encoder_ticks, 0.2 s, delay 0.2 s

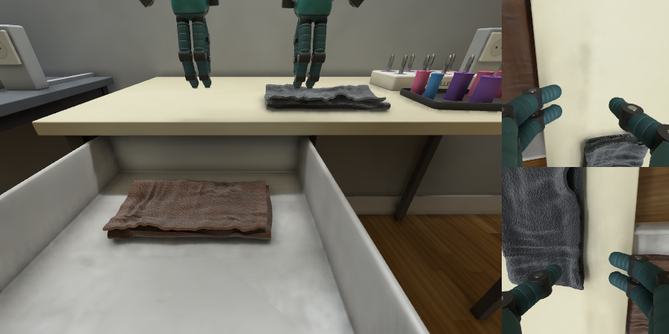R joints 102 43 -54 80 69 -97 -125, 630 -96 877, 22 -1 -98, -98 -1 -22, 49, tips 0 -33 146, 12 32 147, -12 33 147. L joints 109 46 -66 81 -102 88 58, 629 90 879, 22 -2 -98, 98 0 22, 49, tips 0 34 146, 12 -33 147, -12 -32 147. Torso joints 379. Base. Head 0 30. Camera 185 0 927, 87 0 -50, 0 -100 0
3208,2532,1429,2962,2834,950,628,49,0,-33,146,12,32,147,-12,33,147,3284,2575,1294,2969,891,3050,2703,49,0,34,146,12,-33,147,-12,-32,147,379,0,0,2048,2048,2389

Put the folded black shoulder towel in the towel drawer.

3208,2532,1429,2961,2834,950,627,49,0,-33,146,12,32,147,-12,33,147,3284,2574,1294,2967,891,3050,2703,49,0,34,146,12,-33,147,-12,-33,147,379,1,-65,2048,2049,2388
